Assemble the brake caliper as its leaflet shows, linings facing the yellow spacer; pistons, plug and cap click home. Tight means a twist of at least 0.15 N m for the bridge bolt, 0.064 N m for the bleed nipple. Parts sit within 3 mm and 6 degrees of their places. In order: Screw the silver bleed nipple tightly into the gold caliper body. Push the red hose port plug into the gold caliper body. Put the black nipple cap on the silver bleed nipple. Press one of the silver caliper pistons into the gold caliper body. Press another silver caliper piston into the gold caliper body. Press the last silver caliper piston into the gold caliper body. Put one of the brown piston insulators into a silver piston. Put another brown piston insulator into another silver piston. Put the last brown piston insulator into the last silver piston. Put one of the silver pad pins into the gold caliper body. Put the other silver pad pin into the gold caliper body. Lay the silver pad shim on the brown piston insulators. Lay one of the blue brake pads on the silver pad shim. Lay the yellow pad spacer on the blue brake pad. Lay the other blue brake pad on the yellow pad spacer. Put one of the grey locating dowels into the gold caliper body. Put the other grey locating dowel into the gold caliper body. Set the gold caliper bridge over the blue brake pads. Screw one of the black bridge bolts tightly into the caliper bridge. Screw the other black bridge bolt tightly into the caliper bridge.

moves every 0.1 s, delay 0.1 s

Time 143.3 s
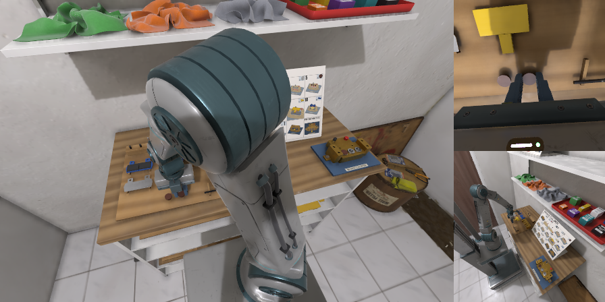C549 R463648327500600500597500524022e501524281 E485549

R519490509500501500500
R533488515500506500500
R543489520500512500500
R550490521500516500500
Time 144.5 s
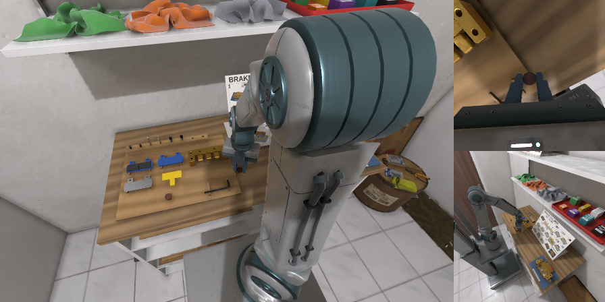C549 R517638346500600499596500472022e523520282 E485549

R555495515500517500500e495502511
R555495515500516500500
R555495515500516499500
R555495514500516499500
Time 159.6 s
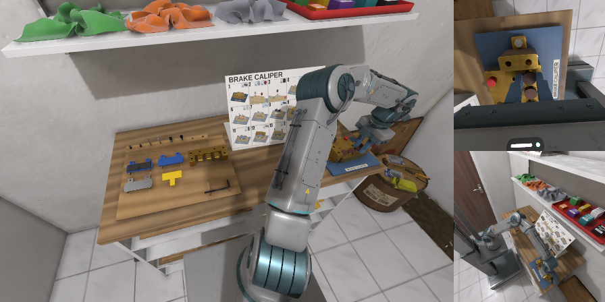C549 R635640372500600499527499404022e557556340 E485549

hold
hold
R499499500
R499495500
R497491500
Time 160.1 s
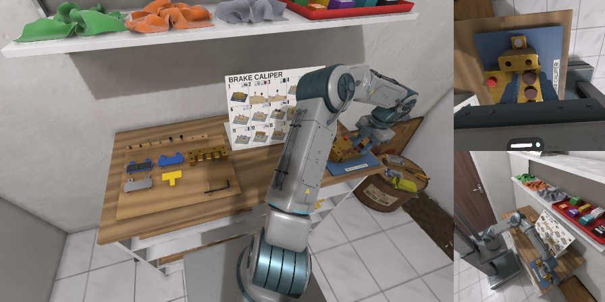C549 R635640371500600499527499404033e556556340 E485549

R487487500
R472486501500499500489e475485495
R456487503500494500500e464480492
R447491503500489500500
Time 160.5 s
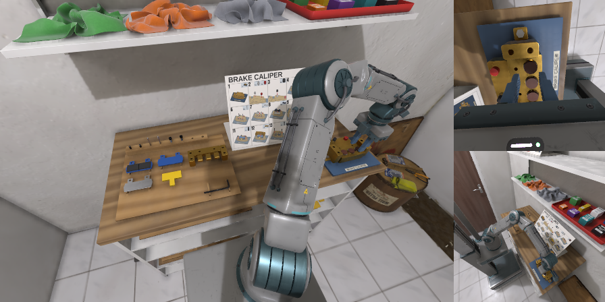C549 R629636372500600500528499404022e551552338 E485549

R443494502500487500500
R443495502500487500500
R442496503499487500500
R442497503499487500500
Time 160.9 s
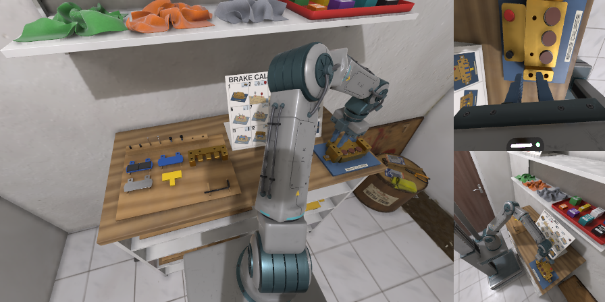C549 R606633373501600500543500410022e535542331 E485549

R442498502500487501500e469484478
R443498502500486501500
R443498503500486500500
R442498503499487500500
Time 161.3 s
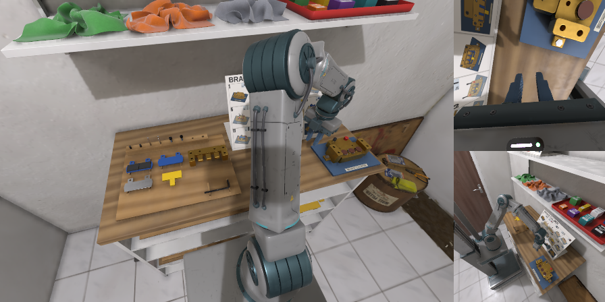C549 R583632374501600500560500420022e522535322 E485549

R442498502499487500500
R443499502500487501500
R443499502500487501500
R442498502500487501500
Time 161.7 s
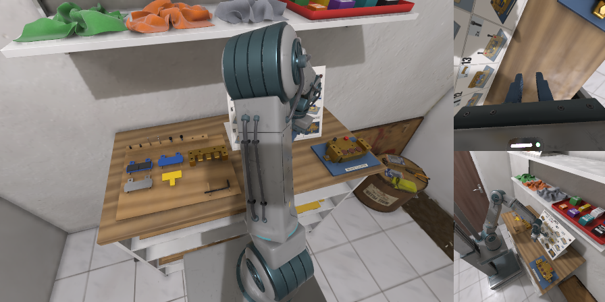C549 R559631375501600500574499433022e514530312 E485549

R442498503500486500500e484496484
R442499503500486500500
R442500503500487500500
R443499503500487501500
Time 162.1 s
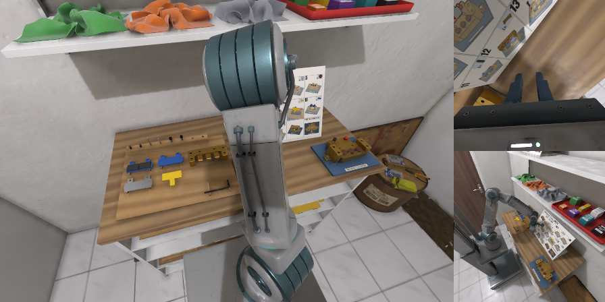C549 R535631376501600500586499448022e508528305 E485549

R443498502500487501500
R442498502500487501500
R442499502500487500500
R443499502500486500500
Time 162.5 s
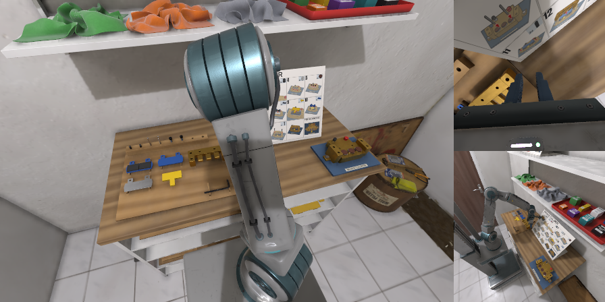C549 R508630378500600500595500467022e501529301 E485549

R443499503500486500500e479508499
R443499503500487501500e477510501
R442499503500487501500
R443499502500487500500
